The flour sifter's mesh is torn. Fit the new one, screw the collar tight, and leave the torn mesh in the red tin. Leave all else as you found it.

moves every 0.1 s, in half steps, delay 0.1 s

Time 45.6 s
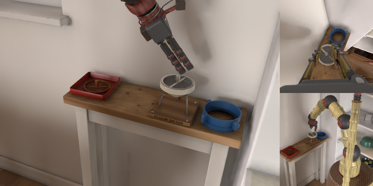C530 R537584452555581520503523403044e448461374

R549494483541582532538
R546492481541584530500
R546494480539586530530
R546498481535586531500
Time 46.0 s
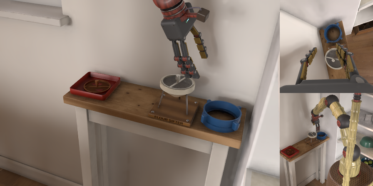C530 R548584448545588516444542429079e456464373

R545500484533586529520
R541506484529588527500
R537510484527590528510
R533516485525590526500
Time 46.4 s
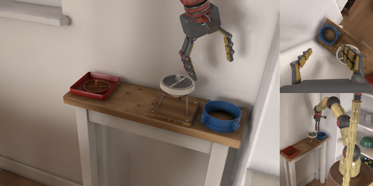C530 R557585445535593513408536487108e464471373

R531522485522592524510
R527526487518592524500
R523530490516594523507
R517538490514594521500
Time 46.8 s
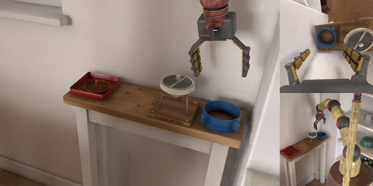C530 R564590443523597508415516551121e473481375

R513544493512594521505
R509552491508594521500
R505556493506594520503
R503560494502594518500
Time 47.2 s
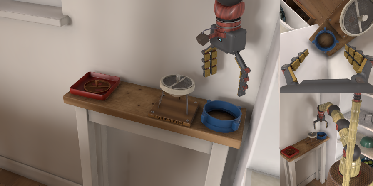C530 R568599442512599504465500594129e481496377

R502554496502590516500
R500544496499572512500
R498530496499552508500
R496514496498528504500
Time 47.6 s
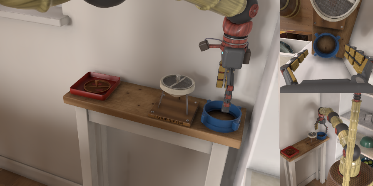C530 R569611441501600500525499597131e486516379

R493502495500510500500
hold
hold
hold
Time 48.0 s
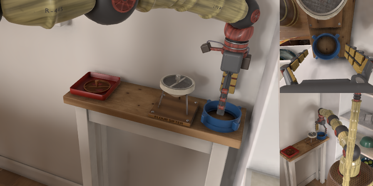C530 R569613441500600500537500593131e487521379

R496496496
R496500496
R496520496
R496542496500498500500
